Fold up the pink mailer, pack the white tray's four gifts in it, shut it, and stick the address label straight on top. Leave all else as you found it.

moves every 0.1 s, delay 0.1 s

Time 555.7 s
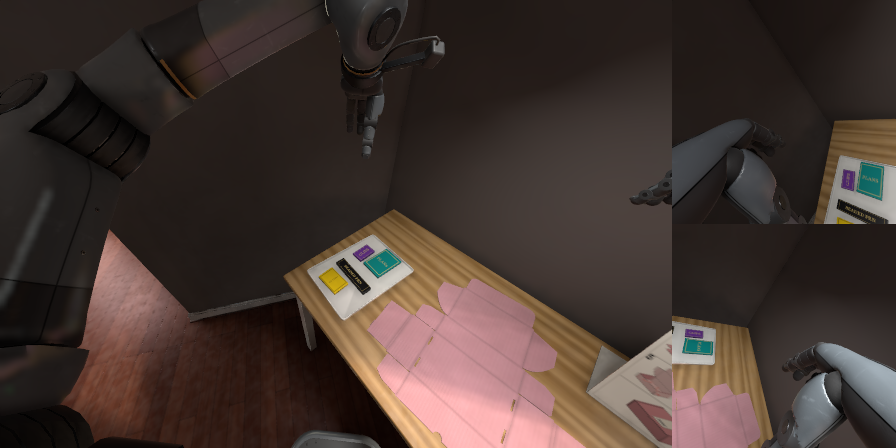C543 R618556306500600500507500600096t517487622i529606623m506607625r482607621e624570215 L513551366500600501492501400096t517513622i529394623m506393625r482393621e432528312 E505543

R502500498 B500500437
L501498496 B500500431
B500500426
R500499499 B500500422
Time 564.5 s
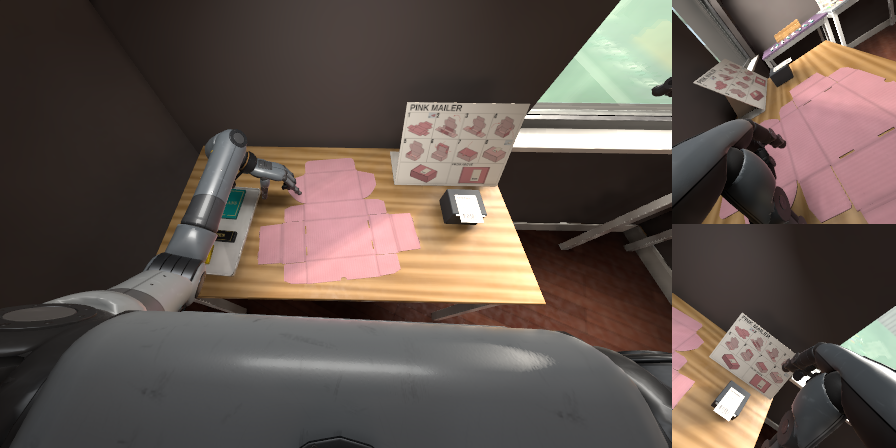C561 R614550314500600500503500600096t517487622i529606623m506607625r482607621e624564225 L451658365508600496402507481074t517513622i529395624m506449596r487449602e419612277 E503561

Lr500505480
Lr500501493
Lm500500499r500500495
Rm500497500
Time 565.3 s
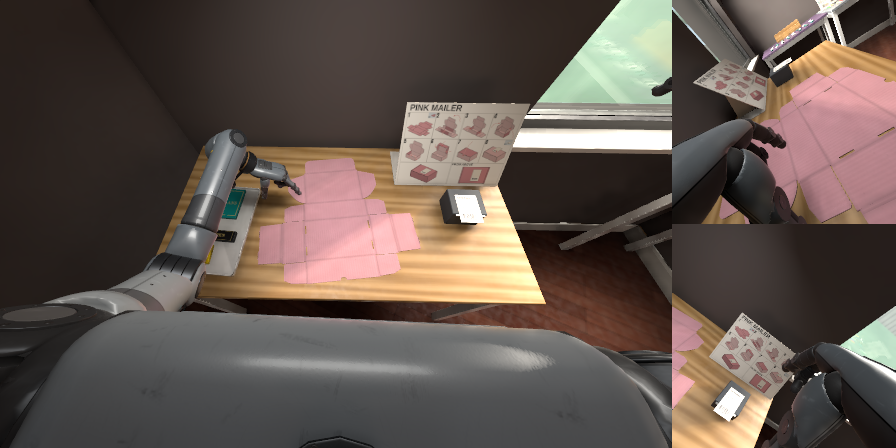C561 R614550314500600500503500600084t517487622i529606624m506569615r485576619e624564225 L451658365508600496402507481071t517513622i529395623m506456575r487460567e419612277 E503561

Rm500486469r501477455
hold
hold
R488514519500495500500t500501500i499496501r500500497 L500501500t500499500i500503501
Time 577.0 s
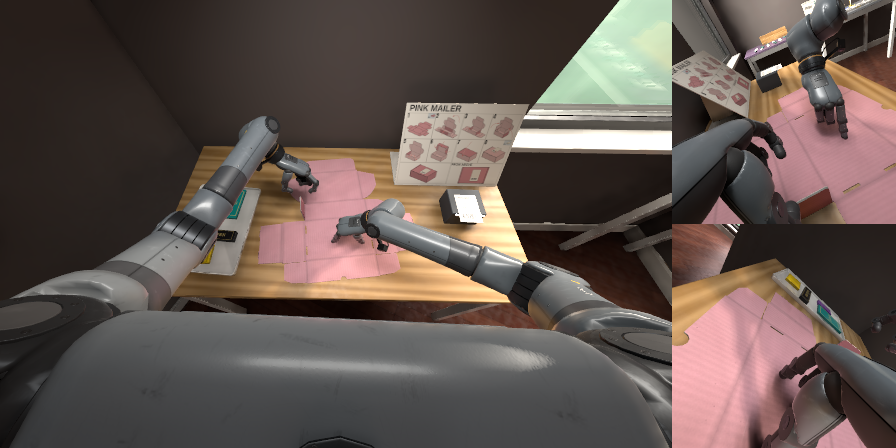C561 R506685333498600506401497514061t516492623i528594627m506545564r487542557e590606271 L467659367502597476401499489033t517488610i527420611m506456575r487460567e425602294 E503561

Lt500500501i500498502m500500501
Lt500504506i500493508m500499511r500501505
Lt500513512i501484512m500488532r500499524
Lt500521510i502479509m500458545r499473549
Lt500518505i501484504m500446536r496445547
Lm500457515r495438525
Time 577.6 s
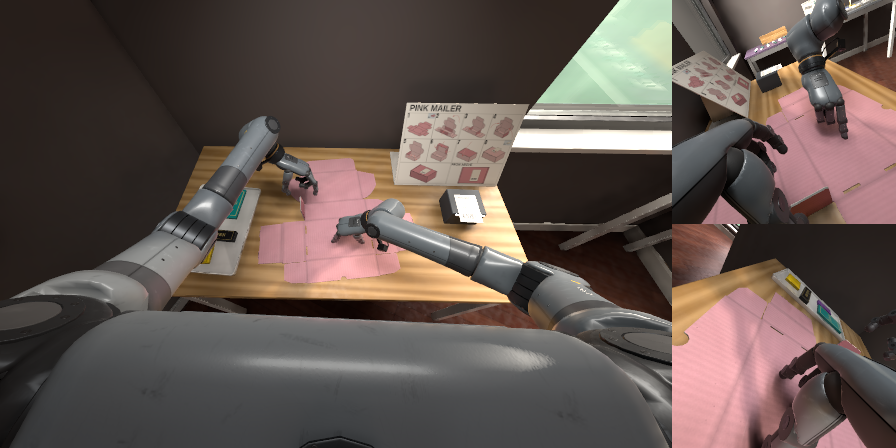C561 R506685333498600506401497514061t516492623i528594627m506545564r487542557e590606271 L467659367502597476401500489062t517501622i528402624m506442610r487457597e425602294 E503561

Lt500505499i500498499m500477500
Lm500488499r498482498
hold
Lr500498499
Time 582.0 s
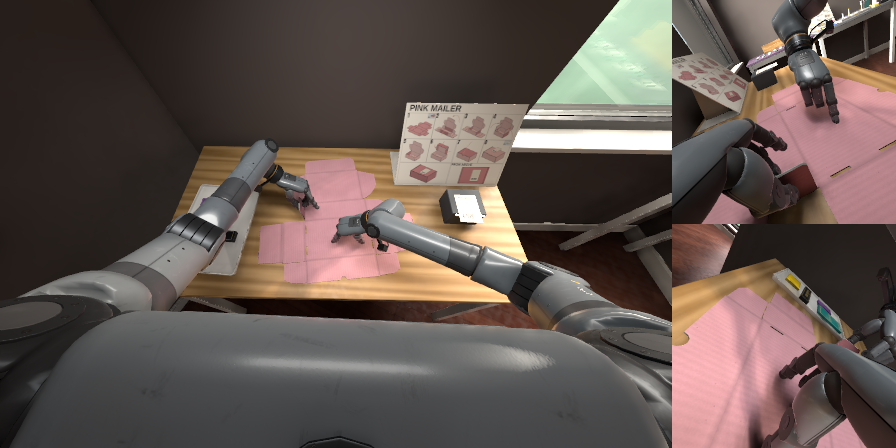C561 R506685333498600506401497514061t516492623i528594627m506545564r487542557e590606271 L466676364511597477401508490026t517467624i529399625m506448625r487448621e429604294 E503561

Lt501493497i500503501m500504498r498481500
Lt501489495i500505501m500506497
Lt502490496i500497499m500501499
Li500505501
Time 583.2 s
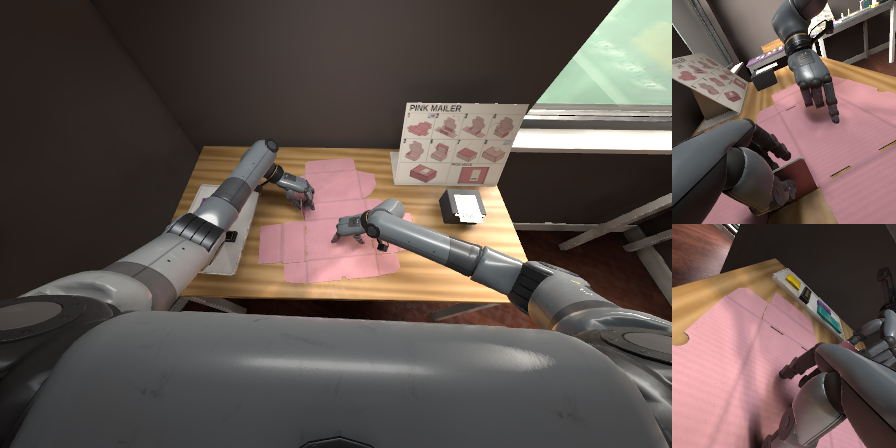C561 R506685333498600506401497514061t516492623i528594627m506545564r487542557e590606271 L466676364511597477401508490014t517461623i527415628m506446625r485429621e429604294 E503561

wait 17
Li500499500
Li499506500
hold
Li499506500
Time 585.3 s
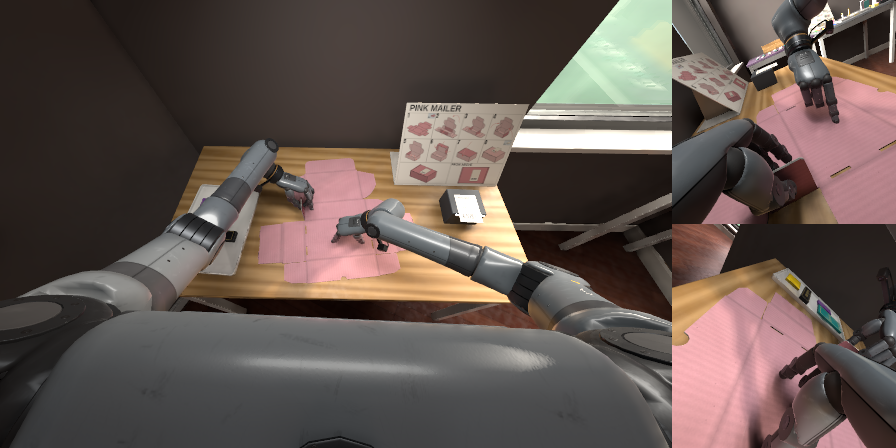C561 R506685333498600506401497514061t516492623i528594627m506545564r487542557e590606271 L466676364511597477401508490011t517461623i526421628m506446625r485429621e429604294 E503561

Li499506499
Li499506499
Li499506499
Li499506499
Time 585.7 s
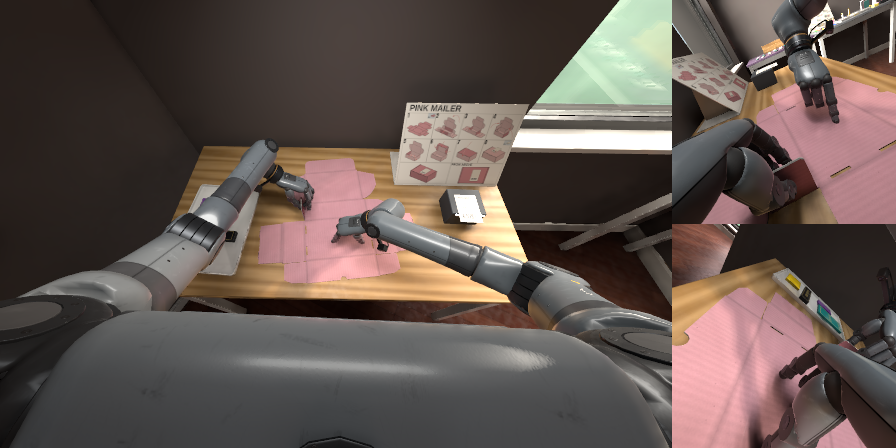C561 R506685333498600506401497514061t516492623i528594627m506545564r487542557e590606271 L466676364511597477401508490007t517461623i526429628m506446625r485429621e429604294 E503561

hold
hold
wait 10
Li499506499
hold
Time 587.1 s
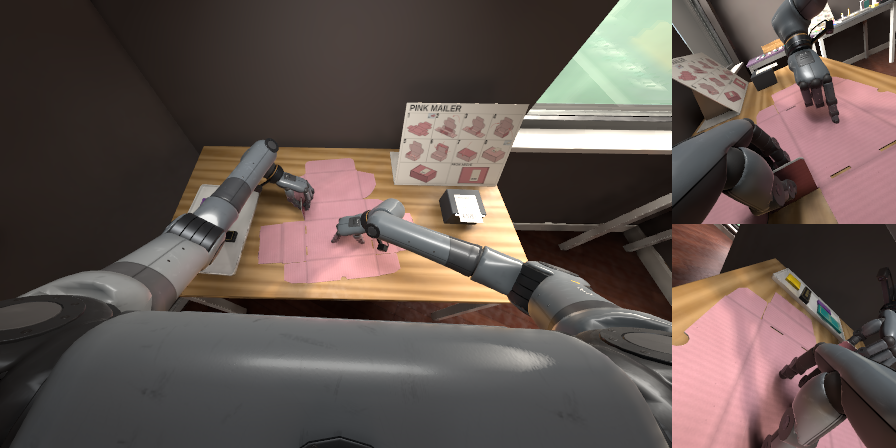C561 R506685333498600506401497514061t516492623i528594627m506545564r487542557e590606271 L466676364511597477401508490004t517461623i525436627m506445626r485429621e429603294 E503561

Li499506498
Li499506498
Li499506498
Li500506498
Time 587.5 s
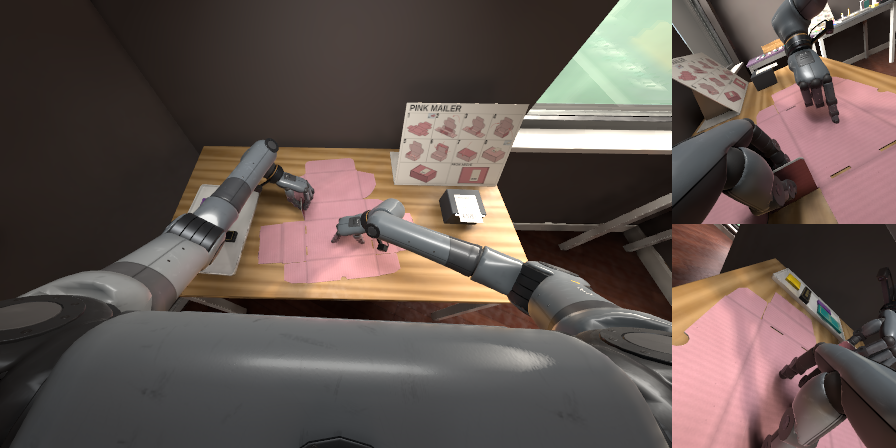C561 R506685333498600506401497514061t516492623i528594627m506545564r487542557e590606271 L466676364511597477401508490000t517461623i524444625m506445626r485429621e429603294 E503561

Li500506498
hold
hold
hold
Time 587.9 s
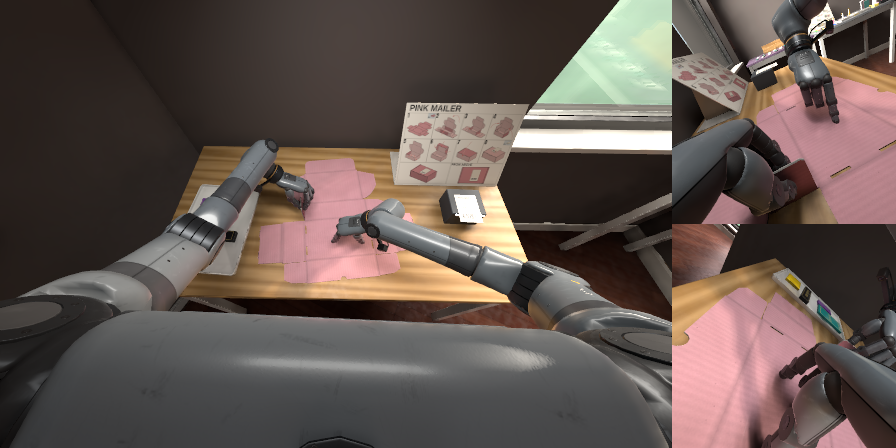C561 R506685333498600506401497514061t516492623i528594627m506545564r487542557e590606271 L466676364511597477401508490000t517462623i524446624m506446625r485429621e429604294 E503561

R506509499 L500501503
R507502499499500498500
R507496499499500498500 L500500502
R505491498499500498500r500501499 L501499502
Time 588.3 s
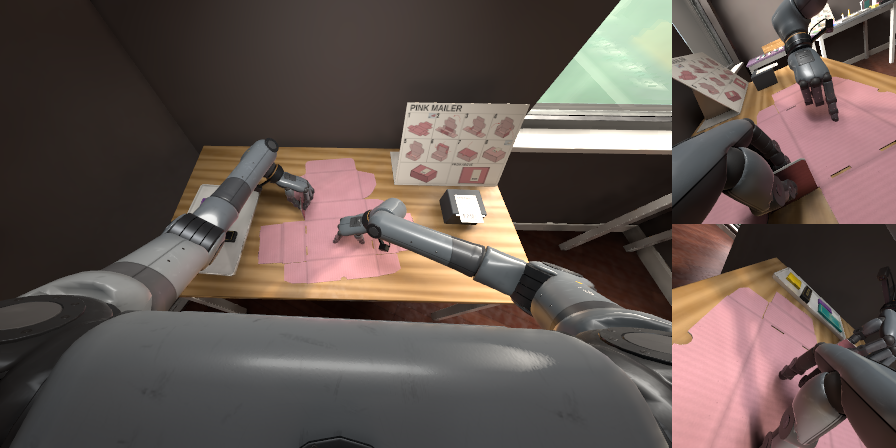C561 R508684332499600505401498514053t516499625i528591628m506545564r487542557e591606270 L466675363511597476401508490000t518462623i524446624m506446625r485429621e429603293 E503561

R504492497500502499500t501500500i500502499 L506499502500503503500
R503496495500505499500t500489498i501514497m500499508r500499507 L513500503500506506500
R503500494500507500500 L516500503500507508500
R502500496m500500507 L511500502
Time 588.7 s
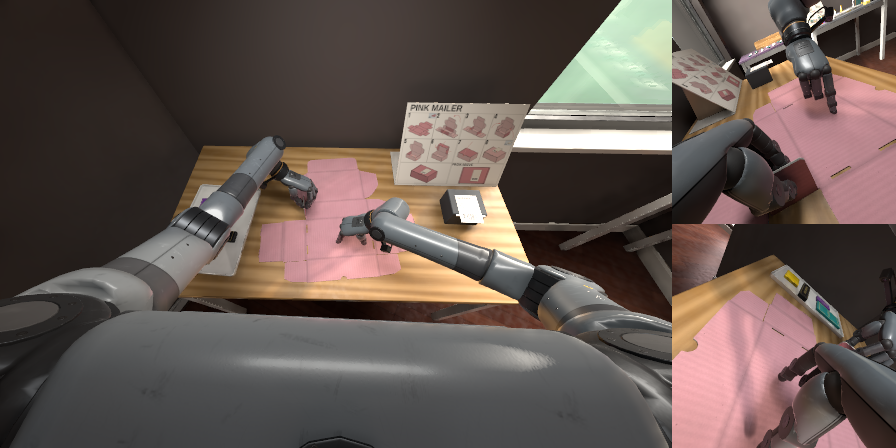C561 R510682330501600504402500518051t517500625i527590628m506545566r487542558e593605268 L468675364506597476400504494000t517462623i524446624m506447625r485429621e431602295 E503561

Rm500500505r500499505
Lm500502498
L499500500
R499500498500503500500 L507500500500503503500m500502499
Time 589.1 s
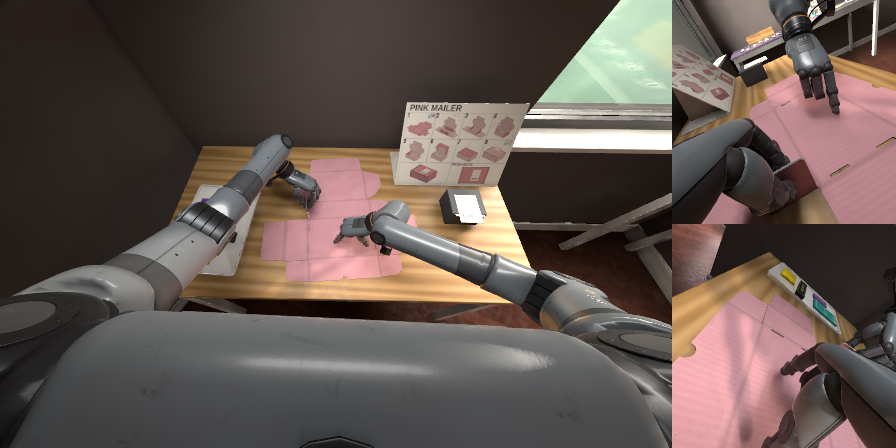C561 R510682329501600505402500522063t517492623i528600625m506544574r487540566e593606265 L471675365500597476400500497000t518462623i524446624m506447625r485429621e434600297 E503561

R499500495501507501500 L517499500500507508500m500502499
R499500495501507501500 L517498500500507507500m500501499
hold
L501500500
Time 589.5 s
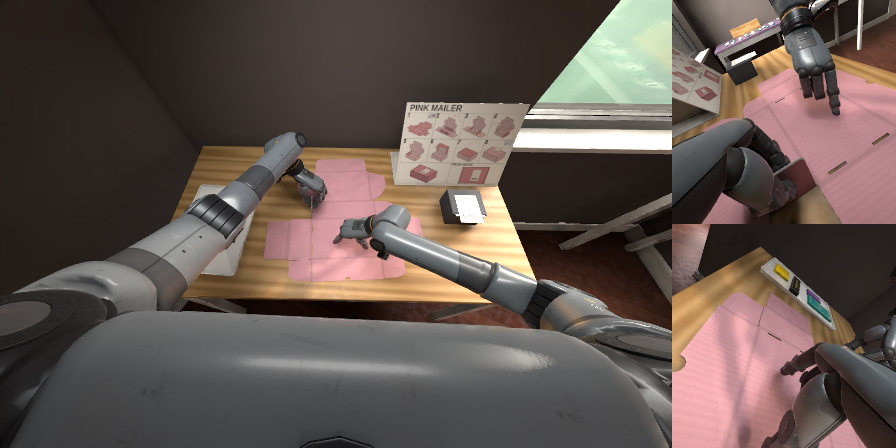C561 R509682328500600505404499529063t517492623i528600625m506544575r487540567e593608262 L475675365491597476400492504000t518462623i524446624m506446624r485429621e439598299 E503561

R498500500500500500500
hold
L500500500
hold
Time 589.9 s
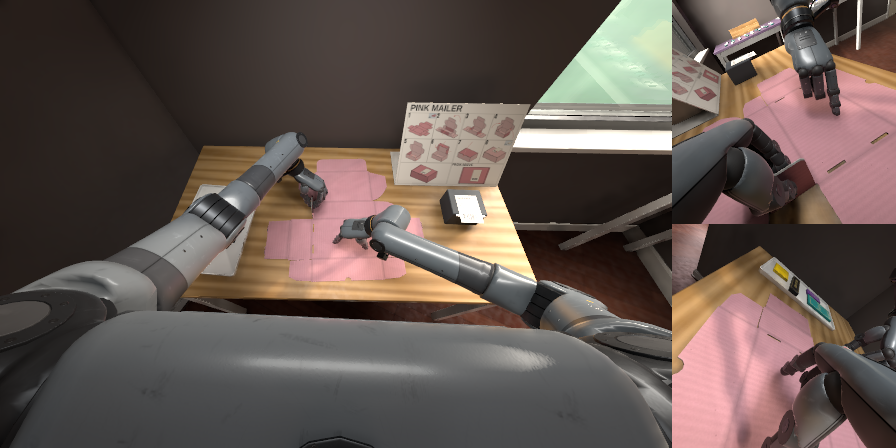C561 R509682328500600505404499529063t517492623i528600625m506544575r487540567e594608261 L476675365491597476400492505000t518462623i524446624m506446624r485429621e440598300 E503561

R501501500
hold
hold
hold
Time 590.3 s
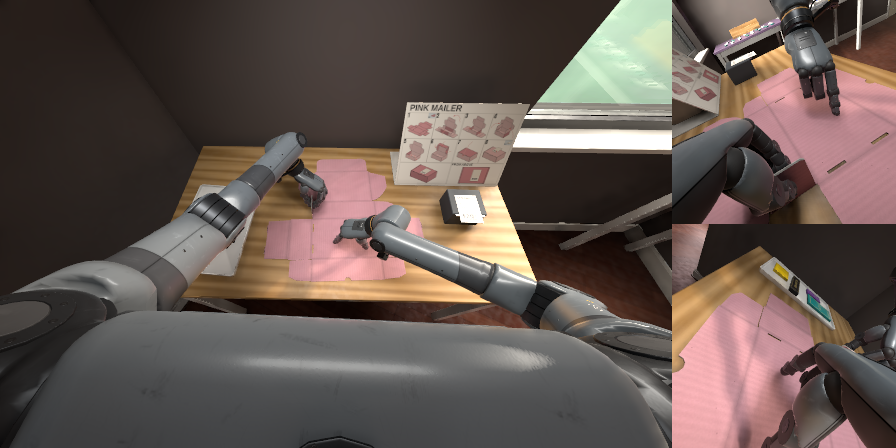C561 R509682328500600505404499529063t517492623i528600625m506544575r487540567e594608261 L475675365491597476400492505000t518462623i524446624m506446624r485429621e440597300 E503561

hold
R508507505500496500500
R513513509500492500500
R511515508500494500500
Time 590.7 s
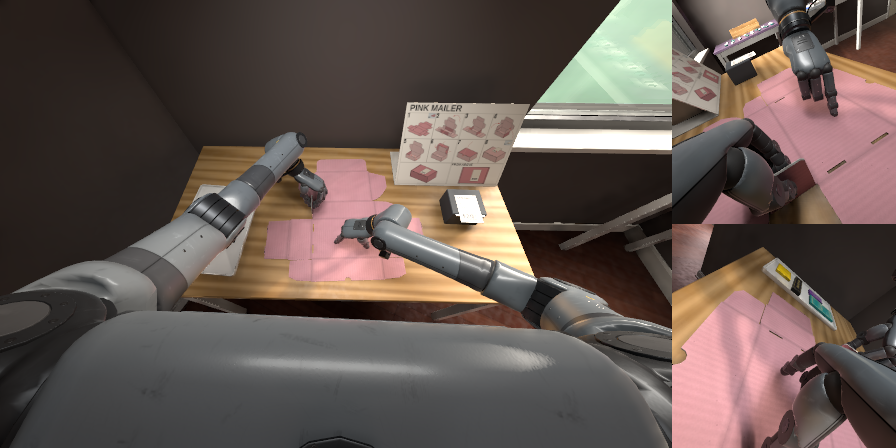C561 R511684330500600505403499525063t517492623i528600625m506544575r487540567e594607263 L475675365491597476400492505000t518462623i524446624m506446624r485429621e440598300 E503561

R506513504
R505513500
hold
Rt498501500 L501501502500500501500
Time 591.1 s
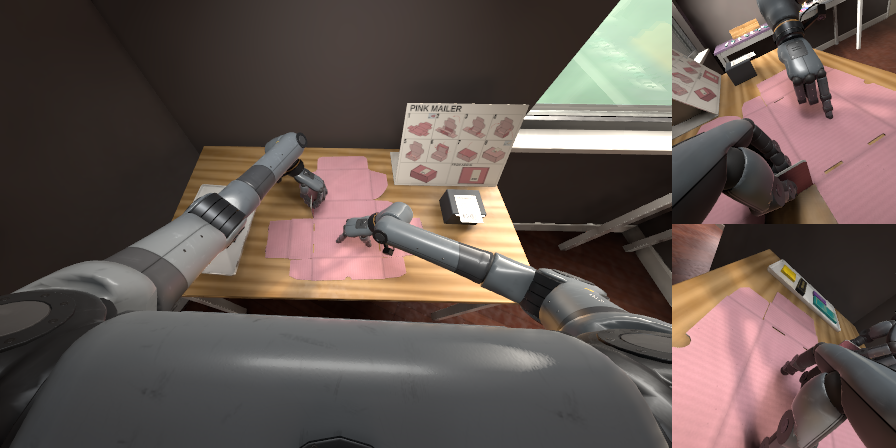C561 R512686332500600506402498522065t518491623i529601625m506544575r487540567e594605267 L476675365491597476400492505000t517462623i524446624m506446624r485429621e440597301 E503561

Rt497502500i500500499
Ri500500499
Ri500500499
R505514500i500500499
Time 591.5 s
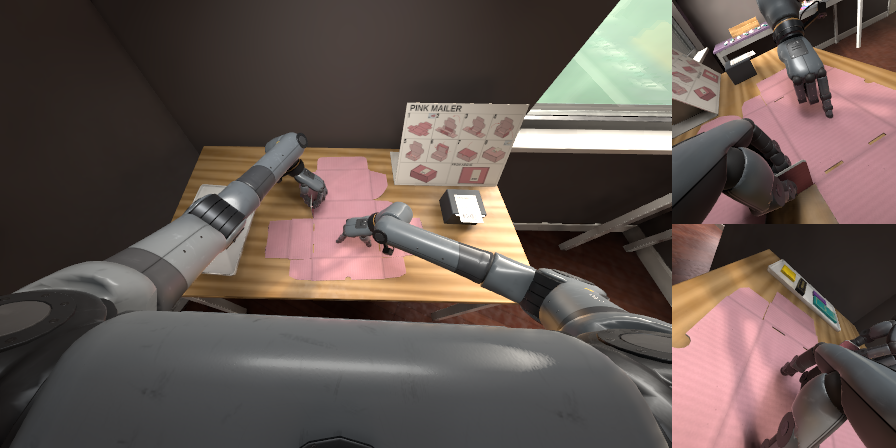C561 R512685332500600505402498522065t518490623i528600625m506544575r487540567e594605267 L475675365490597477400491505000t517462623i524446624m506446624r485429621e440598300 E503561

Rt496503501i500501498
R506515500t496504501i500502498
R506516500t496505501i500503498
Ri500502499
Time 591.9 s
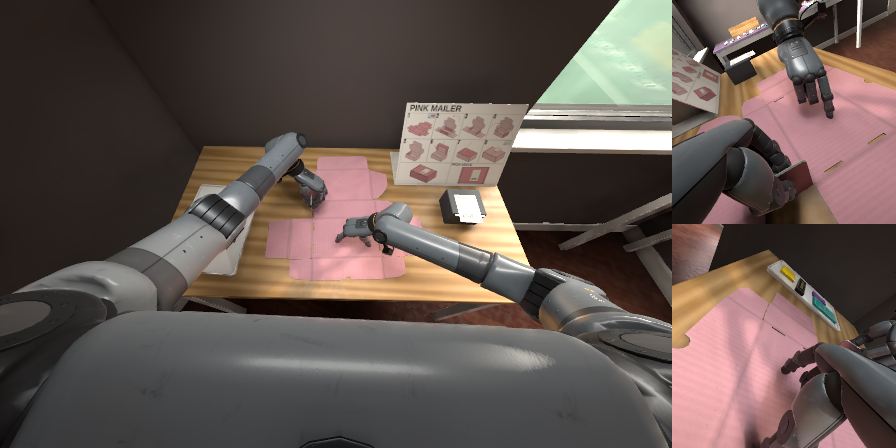C561 R512686332499600505403498522066t518490623i529602624m506544575r487540567e594606267 L475675365490597477400491505000t517462623i524446624m506446624r485429621e440598301 E503561

Ri500501500
hold
Rt495505501i500500501
Ri500499501
R505515500t495505500
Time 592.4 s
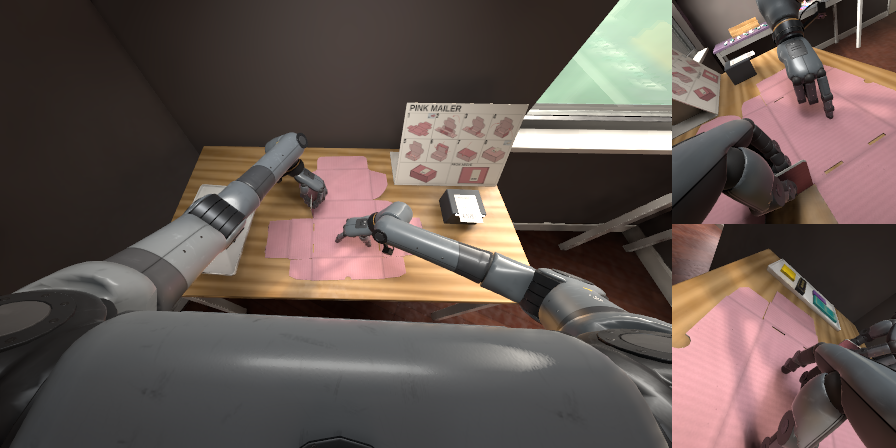C561 R512686332500600505403499522065t518491623i529603624m506544575r487540567e594606268 L475675365490597477400491505000t517462623i524446624m506446624r485429621e440598301 E503561

R505509500
R505504499t495505500i500498501
R504503499
hold
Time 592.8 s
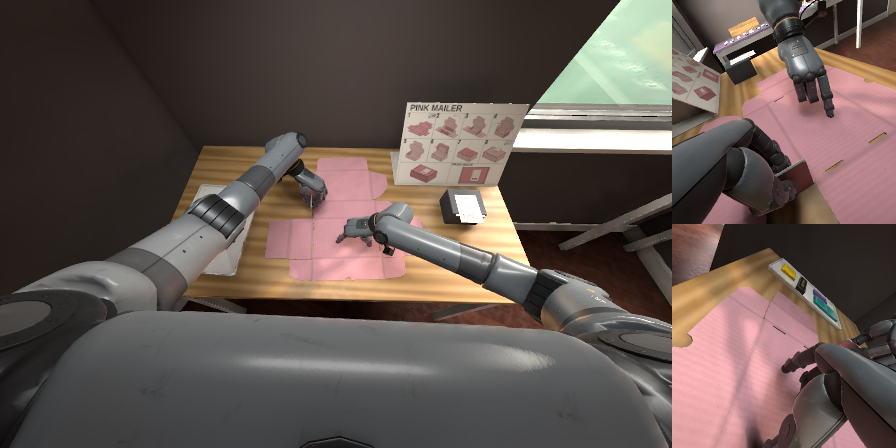C561 R513685331501600505403499523065t516493623i529604624m506544575r487540567e594605266 L475675365490597476400491505000t517462623i524446624m506446624r485429621e440598300 E503561

R502503499t498504500i500495501
hold
R501503500i499495501
Rt500503501
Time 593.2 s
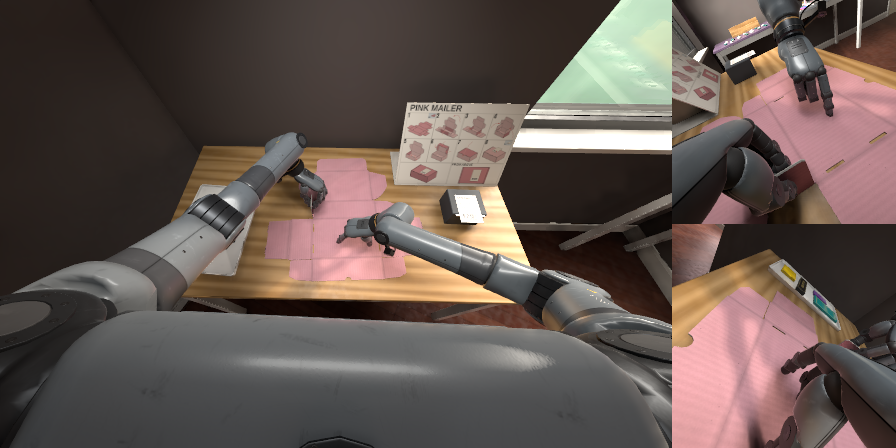C561 R513685331500600505403499522062t514494623i529602624m506544575r487540567e594605266 L475675365490597476400491505000t517462623i524446624m506446624r485429621e439598300 E503561

R501503500t501502501
hold
R501503499t502503500i500497501 L501499500500501500500
R500503498500501500500 L502499501500502500500
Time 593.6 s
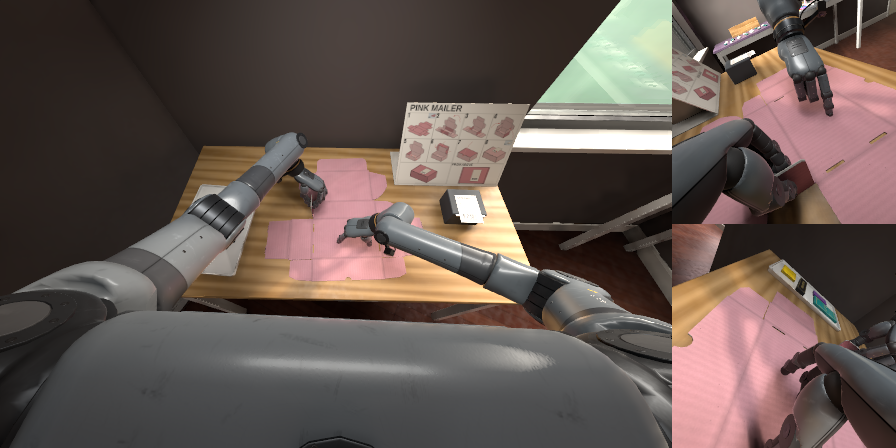C561 R513685331500600505402499522062t515494623i528600625m506544575r487540567e594605266 L475675365490597476400491505000t517462623i524446624m506446624r485429621e439598300 E503561

R500503497500503500500 L503499502500503500500
R499503497500504500500t503502501 L503499502500503500500
R498503496500504500500 L502499502500503500500
R498503495500503500500i500498501 L502500502500503500500
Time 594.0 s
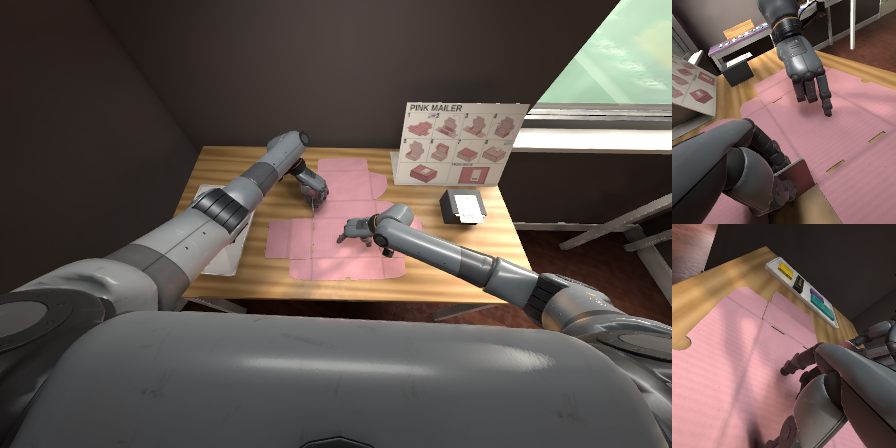C561 R512685330500600506403499526060t515495623i528599625m506544575r487540567e594606264 L476675365489597477401491509000t518462623i524446624m506446624r485429621e442596301 E503561

R498504495499503500500t503502501 L504500501500504500500
R498504496499503500500 L504500501500504500500m500501499
R499504496500503500500i500501500 L501499502500503500500e520477513
R499504497500502500500t503502500 L500498502e512483509
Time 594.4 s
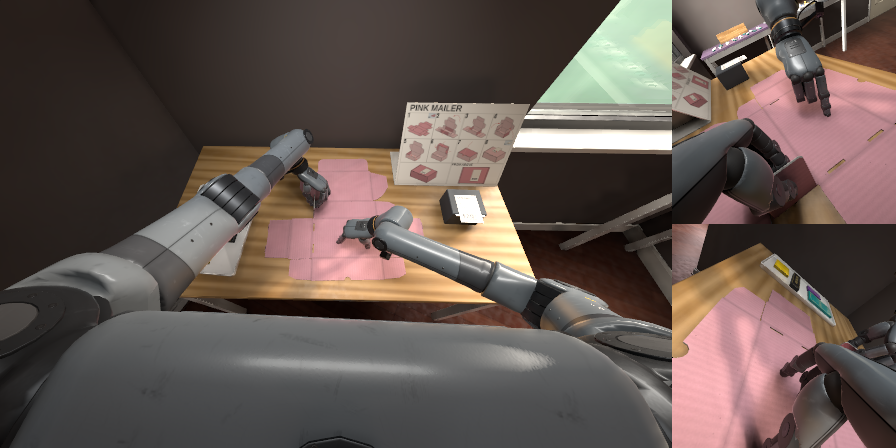C561 R512685329500600505405498530060t517495623i528597626m506544575r487540567e594607262 L477675366489597477401492514000t518462623i524446624m506447623r485429621e448590305 E503561

Ri500502499
R499504497i500503499
Ri500504499
hold
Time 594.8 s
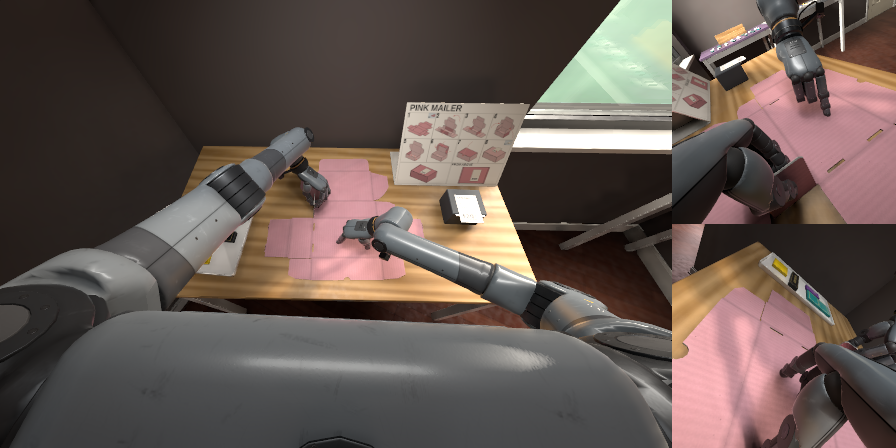C561 R512685329500600506405498531060t518494623i528597626m506544575r487540567e594608261 L477675366488597477401491515000t518462623i524446624m506447623r485429621e451586307 E503561

Ri501505498
R500505497 L500500502500498500500e488508495
R500507498i501504498 L500500501500495499500e473519491
R500508497 L499500499500493499500
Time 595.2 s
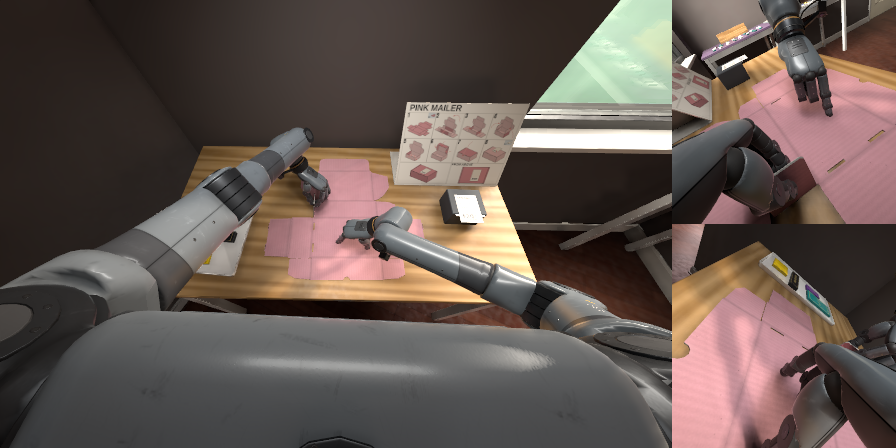C561 R511685329500600506405498531060t518495623i528599626m506544575r487540567e593608261 L477675366489597477401491512000t518462623i524446624m506447623r485429621e449587307 E503561

R501509497i501505497 L499499500500493499500
R501511497t501502501i500506497 L500500501500493499500
R501512497i501506497 L500500501500494499500
R502513497i501508496 L500500501499496499500
